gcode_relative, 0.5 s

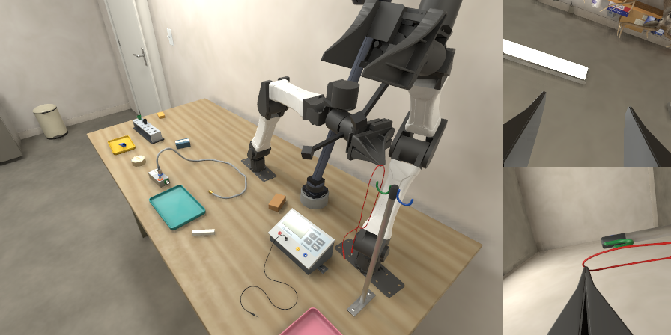R 148 318 400, 12 99 -2, 0 -2 -100, 0. L 257 307 600, 94 2 35, 1 100 -7, 75. Camera 578 599 716, -39 -73 -56, -86 51 -5

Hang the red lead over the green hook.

T1 G91 G1 X1.2 Y20.1 Z-4.8 A-0.1 B0.0 C-0.1 S0.0
